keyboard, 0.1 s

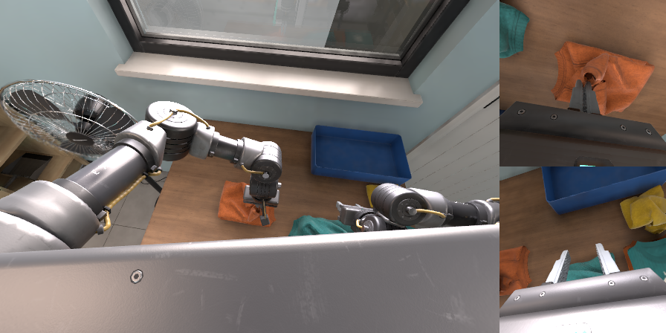R 325 648 202, 10 82 57, 99 -1 -16, 49. L 36 715 231, -1 100 4, -99 -1 15, 3. Base. Camera 799, 0 88 48, 100 0 0

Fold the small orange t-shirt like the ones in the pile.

L> d3 f7 j1 x3
